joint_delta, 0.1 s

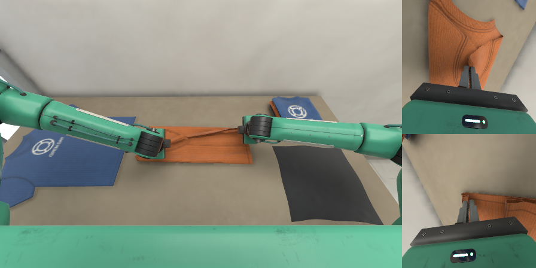R joints 70 48 -95 116 -147 69 -9, 596 -195 829, 57 1 -82, -82 0 -57, 4. L joints 92 38 -125 125 32 -69 19, 527 161 831, 57 2 -82, 82 1 57, 4. Torso joints 625. Base. Head 0 52. Camera 131 0 1409, 61 0 -79, 0 -100 0

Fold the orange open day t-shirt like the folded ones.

R503500501499510501495510 L503500501501509502496515 B500500500
